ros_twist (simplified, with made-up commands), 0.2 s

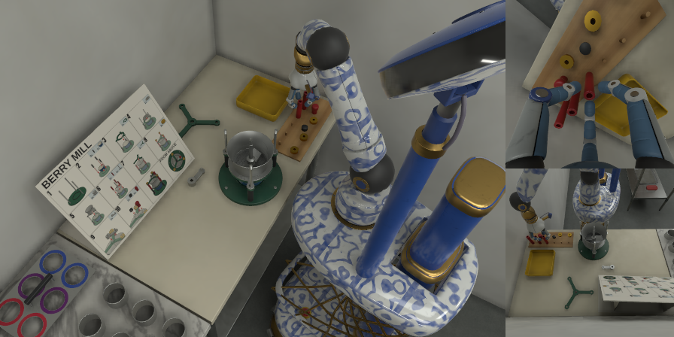R 435 -210 86, 0 0 -100, 93 37 0, 31, tips 0 -24 147, 20 12 147, -20 12 147. Base. Camera -151 711 1222, 38 -44 -82, -75 -66 1

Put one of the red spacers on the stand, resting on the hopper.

twist: {linear: {x: 0.002, y: 0.001, z: -0.001}, angular: {x: 0.00, y: 0.00, z: 0.00}}
gripper: {position: 0.024}
thumb: {thumb_x: 0.000, thumb_y: 0.020, thumb_z: 0.000}
index: {index_x: -0.021, index_y: -0.013, index_z: 0.000}
middle: {middle_x: 0.016, middle_y: -0.008, middle_z: 0.000}
cmd_vel: {linear: {x: 0.000, y: 0.000}, angular: {z: 0.00}}
